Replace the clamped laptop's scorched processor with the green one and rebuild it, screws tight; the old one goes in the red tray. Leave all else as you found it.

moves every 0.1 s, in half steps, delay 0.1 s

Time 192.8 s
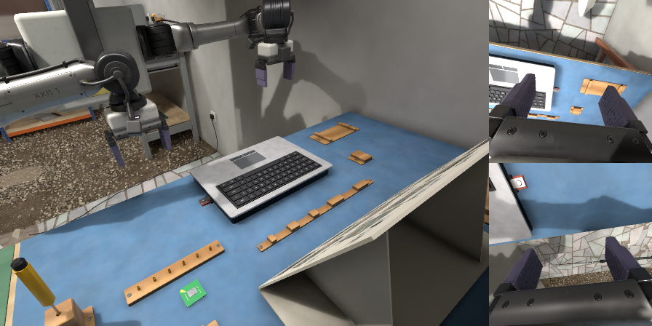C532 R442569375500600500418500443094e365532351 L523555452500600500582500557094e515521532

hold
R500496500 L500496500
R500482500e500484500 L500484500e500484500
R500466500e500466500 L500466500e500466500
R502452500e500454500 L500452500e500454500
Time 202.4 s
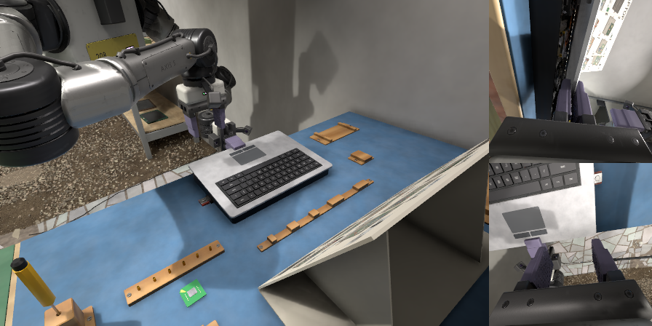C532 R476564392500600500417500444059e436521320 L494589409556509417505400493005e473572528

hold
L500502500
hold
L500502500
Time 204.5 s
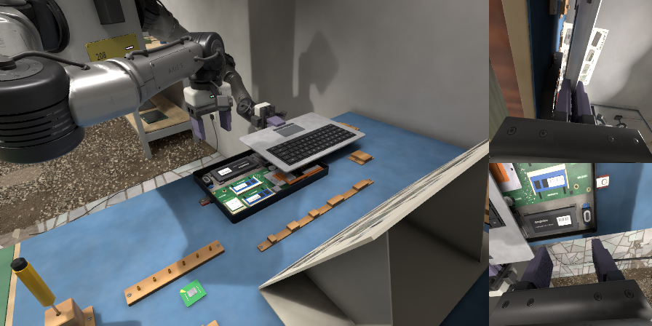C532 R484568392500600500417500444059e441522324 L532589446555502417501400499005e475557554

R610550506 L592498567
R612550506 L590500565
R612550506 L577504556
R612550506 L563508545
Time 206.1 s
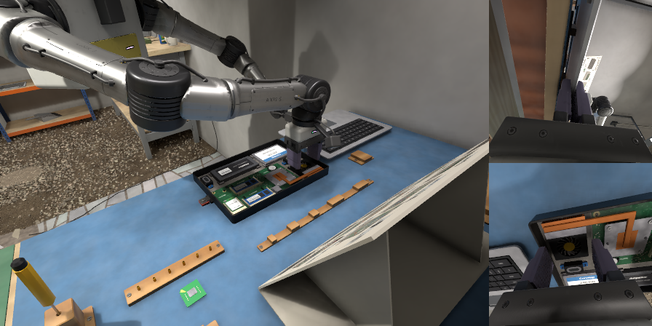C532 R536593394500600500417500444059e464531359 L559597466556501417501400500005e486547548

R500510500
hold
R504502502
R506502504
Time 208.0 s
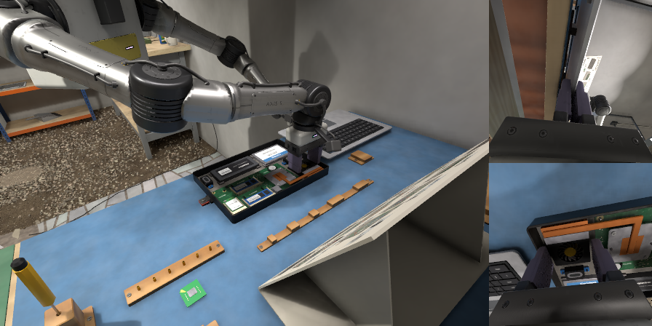C532 R537595394500600500417500444058e465532360 L559597466556501417501400500005e486547548

R502514502500500500500
hold
hold
hold
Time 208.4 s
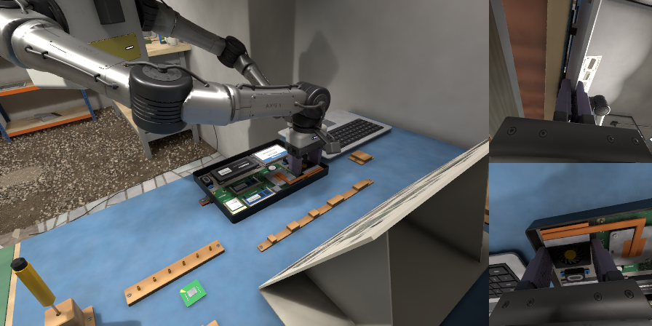C532 R537596394501600500417500444058e465533361 L559597466556500417500400500005e486547548

R500506502500500502460
R500506502500500502460
R500506504500500500460
hold
R500504502500500500460
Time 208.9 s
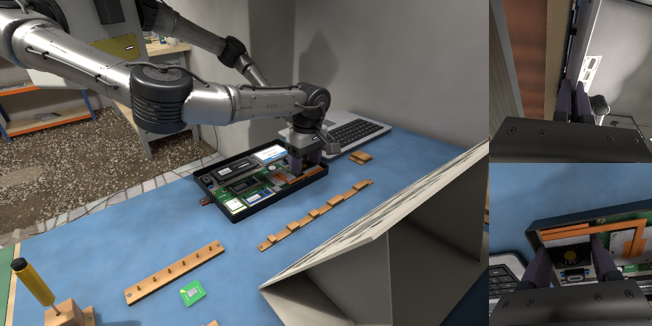C532 R537597394500600500417500444056e465533361 L559597466556501417501400500005e486547548

R500504500500500500490
R500504500500500500490
R500504500500500500490
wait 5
R500482500
R498462500
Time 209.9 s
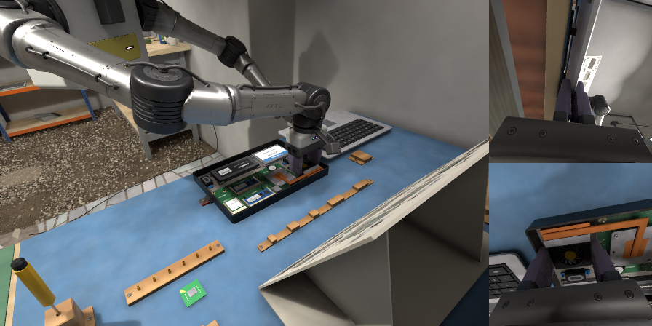C532 R537597395500600500417500444055e465533361 L559597466556501417501400500005e486547548

R486448497
R469452488
R443470477e470482432
R418490470e451494417
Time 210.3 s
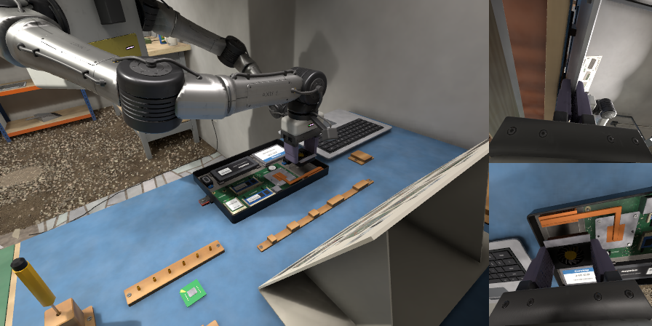C532 R533587393501600500417501444055e463529355 L559597466556501417501400499005e486547548

R398500464e437504409
R386502458e425506408
R379502457e419502412
R380504459e417500420
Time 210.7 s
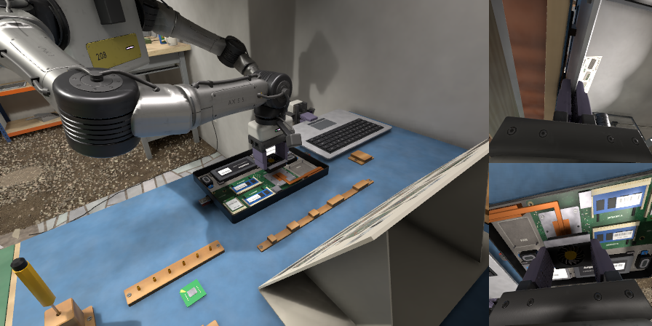C532 R511586385501600500417501444055e451529336 L559597466556501417501400499005e486547549

R382504459e416494427
R380504459
R382502459
R382504459
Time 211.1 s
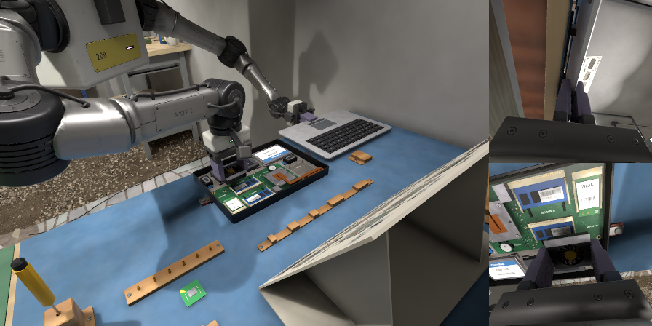C532 R483587376501600500417501444055e427527317 L559597466556501417501400500005e486547548

R382504459
R384504458
R396508464
R416518471
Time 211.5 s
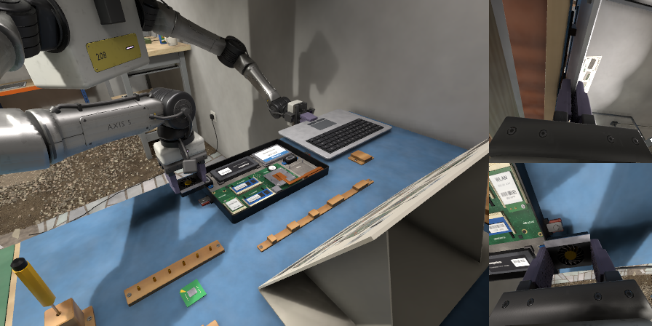C532 R459587367501600500417501444055e406525307 L559597466556501417501400500005e486547548

R449534481500498500500
R475548491
R492546498e498512502
R498534500e506508504
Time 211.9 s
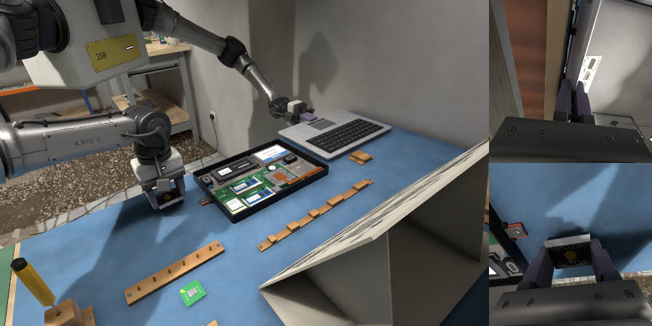C532 R452595365501600500418501443055e400525306 L559597466556501417501400500005e486547548

R502516500
hold
hold
R500504500500500500510
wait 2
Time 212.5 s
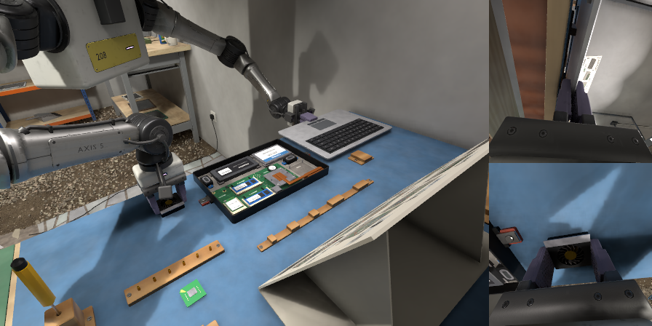C532 R452597365501600500418501443055e400526306 L559597466556501417501400500005e486547548

hold
R500502500
hold
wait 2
R500472498
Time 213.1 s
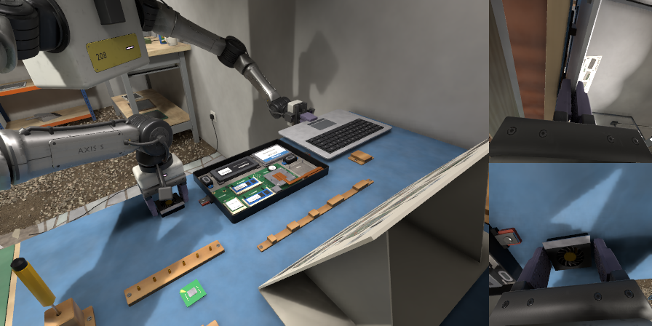C532 R452598365501600500418501443065e400527306 L559597466556501417501400500005e486547548

R500446494
R495434474500496500500
R485436453500490500500
R476438427500484500500
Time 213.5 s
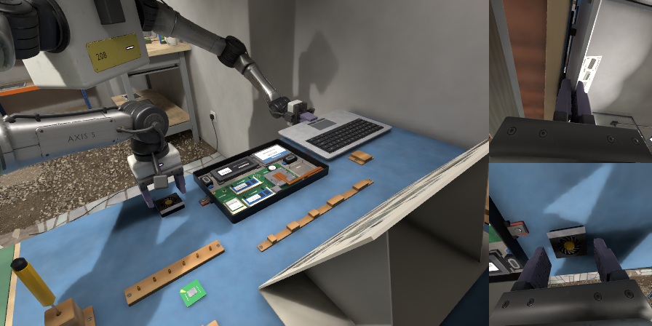C532 R451589363501600500418501442065e397522305 L559597466556501417501400500005e486547548

R471440407500480502500
R468440398500478500500
R466440396498476500500
R466440396498476500500
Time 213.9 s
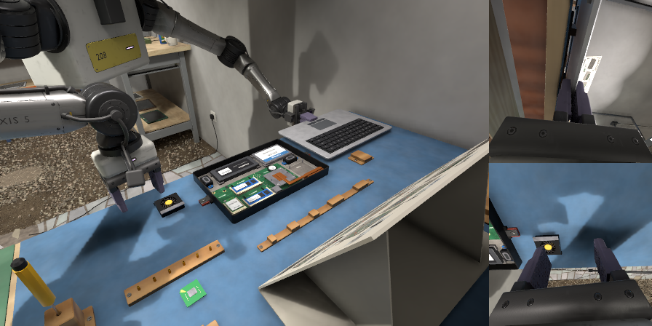C532 R446576345501600501427501432065e379510302 L559597466556501417501400500005e486547549

R468438398500476502500
R468438398500478502500
R468442396498478500500
R466452392498476500500
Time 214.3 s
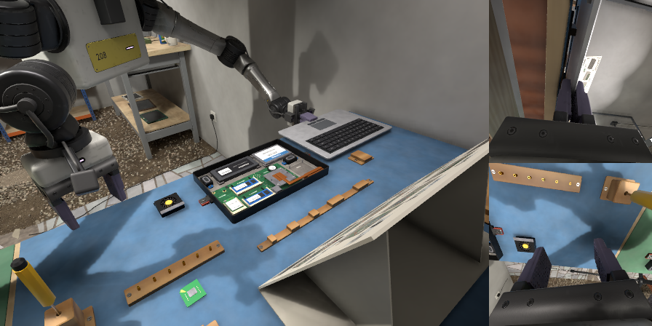C532 R439563323500600500440500420065e361502304 L559597466556501417501400500005e486547549

R466466392500476500500e457490512
R471486407500480500500
R478500431498486500500
R488506463498492502500
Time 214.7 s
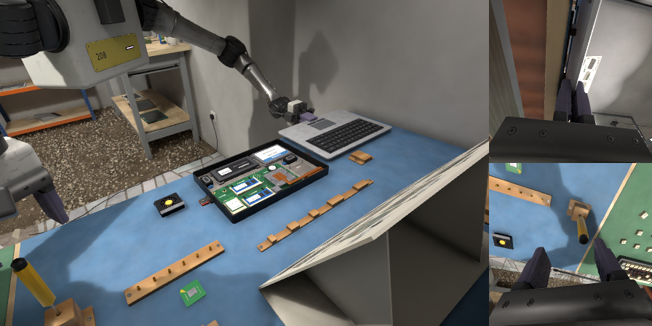C532 R432555301501600501453501412065e351499307 L559597466556501417501400500005e486547548

hold
hold
hold
R506518506498500500471
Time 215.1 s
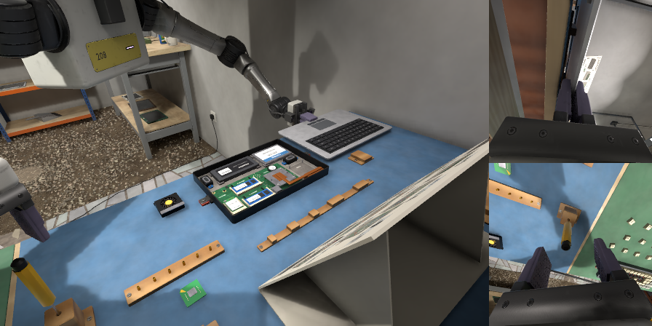C532 R431556296500600500456500410065e351499307 L559597466556501417501400500005e486547548

R509536510496500500500
R508550508
R504556502
R500554500
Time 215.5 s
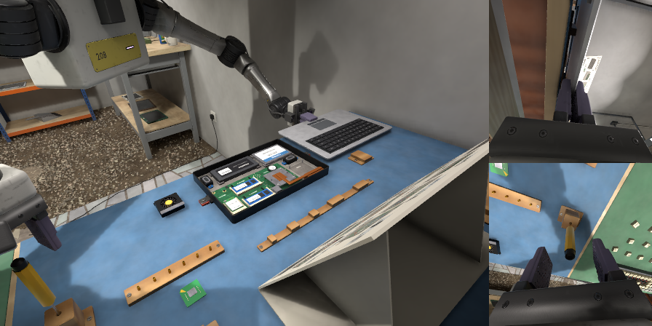C532 R432562298500600498456498410057e353499306 L559597466556501417501400500005e486547548

R498544500
R500526500
hold
hold
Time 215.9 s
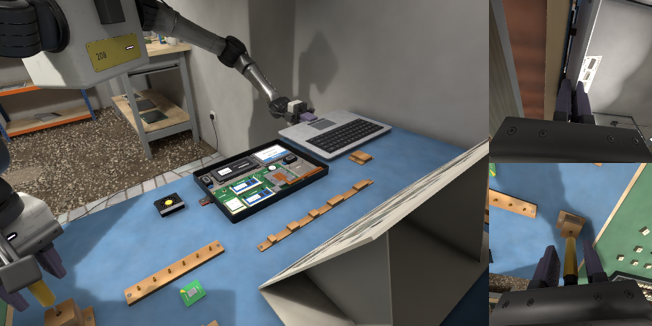C532 R432572298500600498456498410036e355500306 L559597466556501417501400500005e486547548

hold
R500500500500500500464
hold
hold
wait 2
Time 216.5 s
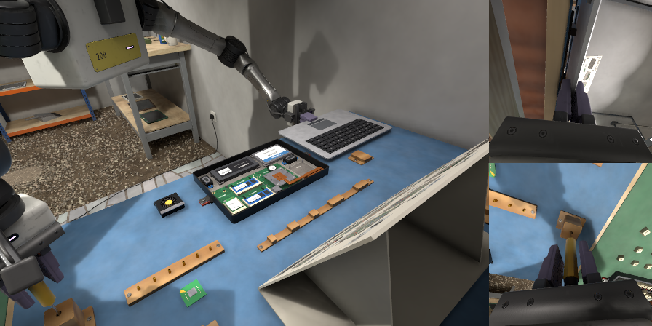C532 R432572297500600498456498410017e355500306 L559597466556501417501400500005e486547548

hold
hold
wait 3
R500476500
R500450500
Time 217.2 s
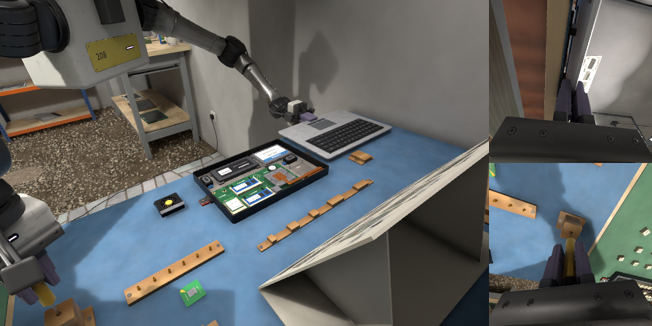C532 R432572298499600498456498410016e355500306 L559597466556501417501400500005e486547548

R502436502
R508438508500502500500
R525454523500510500500
R544476538500520500500
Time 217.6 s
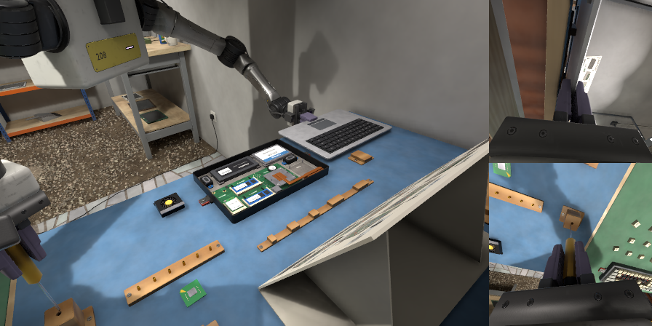C532 R433559299500600498455498411016e353499306 L559597466556501417501400500005e486547548

R563492555500528500500
R578500568502534500500
R586502575502538498500
R588504577500540498500
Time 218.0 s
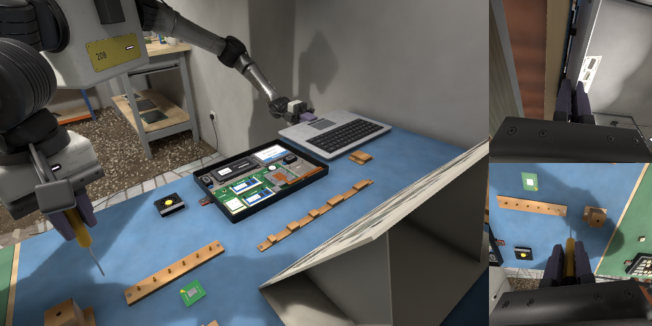C532 R447557311499600499437499422016e364502303 L559597466556501417501400500005e486547548

R589504579500540498500e606524492
R589502579502540498500e606520498
R588502577502540500500e608516504
R588504577502540500500e611518512
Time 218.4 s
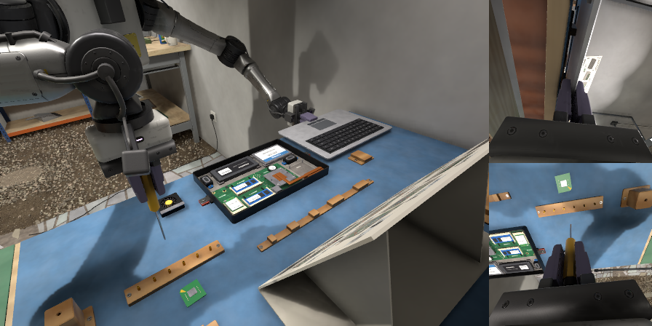C532 R465558328500600499417499444016e385507301 L559597466556501417501400500005e486547548

R589502579500538498500e611520520
R586502577500540498500
R586504577500540500500
R588504577502540500500
